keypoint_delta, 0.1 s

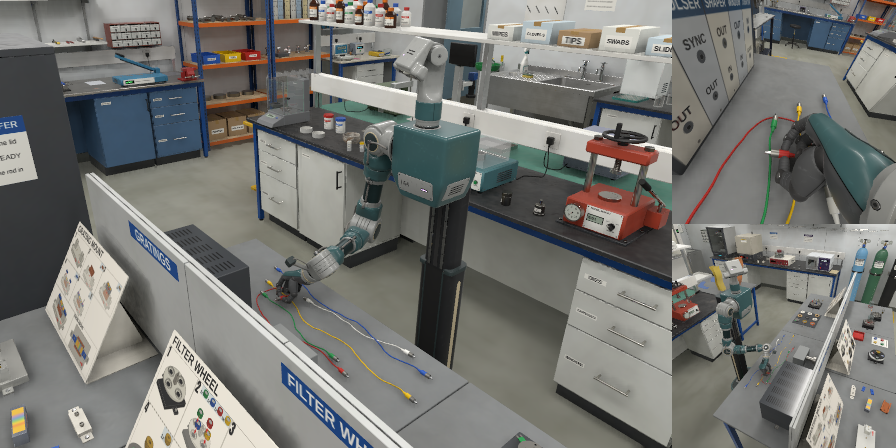R -166 938 1414, -42 89 -20, -44 -1 90, 0, tips 16 36 106, 20 56 108, 7 45 63, -10 43 55, -22 42 50. Base. Camera 946, 0 42 91, 100 -1 0

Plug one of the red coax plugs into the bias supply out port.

R499509500501501501501501501t503512494i501488493m500499500r500500500l500500500 B500500500
